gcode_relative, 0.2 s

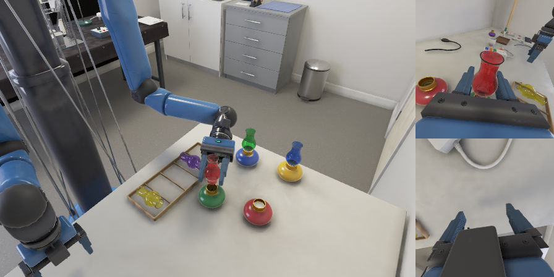R 415 -259 54, 0 0 -100, 0 -100 0, 94. L 534 115 113, 44 -86 -25, -89 -46 0, 47. Base. Camera 839 -258 654, -50 59 -64, 76 65 0

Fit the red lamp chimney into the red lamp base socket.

T2 G91 G1 X11.3 Y3.0 Z-0.2 A0.0 B0.0 C2.5 S37.1
